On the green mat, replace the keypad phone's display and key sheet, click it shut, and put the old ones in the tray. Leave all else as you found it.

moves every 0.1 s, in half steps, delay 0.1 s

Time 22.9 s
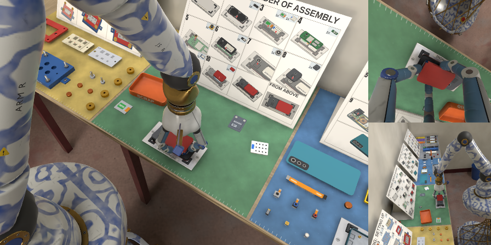C554 R499649342499600500417500556045t500474644i531515646m471514646e467518311

R501488498t500505498i471495489m528496489
R506484496t500504498m528497489
R515484488t500503499i472495490m528497490
R528490480i472496490
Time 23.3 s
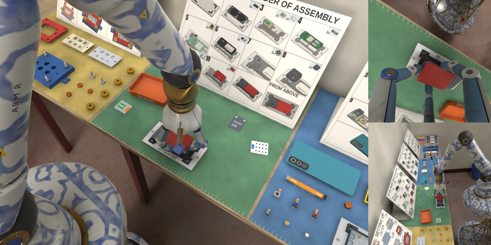C554 R499647342499600500417500556046t500474644i530516646m471515646e466517310

R542500470500502500500t500502500m527498490
R556508460
R568510452e535512491
R569512448500502500500t500502499i472497490
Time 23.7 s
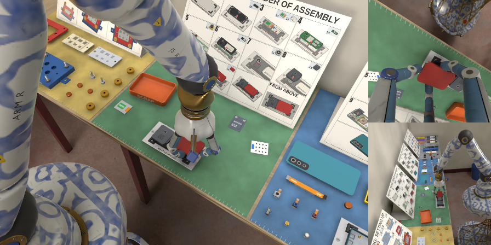C554 R509647335499600500418499557046t500474645i530516646m471515646e472518306

R565512453
R552514461499502497500
R537516473
R520520484t500501500
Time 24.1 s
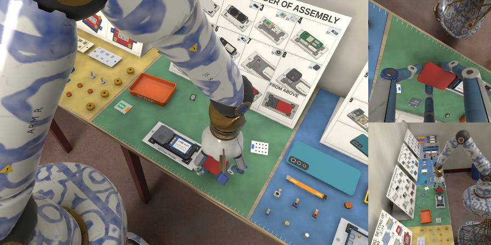C554 R521649326499600500418499558047t500474644i530517646m471515646e478521304

R510522495
R503522499
R497518501
R498512499
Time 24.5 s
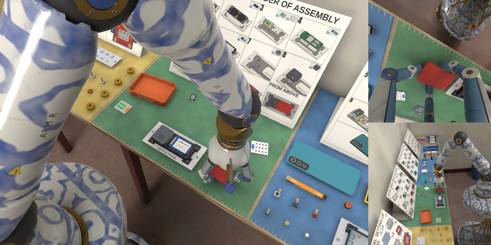C554 R524654324500600500418500558047t500474645i530517646m471515646e482524305

R500506500
Rt500501500i487496497m513496497
Rt500499500i500499500m501500500
R500502500i501500500m499501500
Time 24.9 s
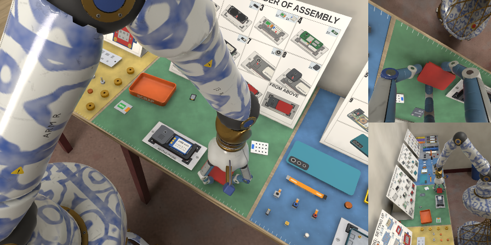C554 R523655324500600500418500558047t500474645i530517646m470515646e483524305

Rt500498500i501501500m499502500
R500502500500500500500t500498500i502502500m499502500
Rt500497500m498502500
Rt500489501i508505501m493506501
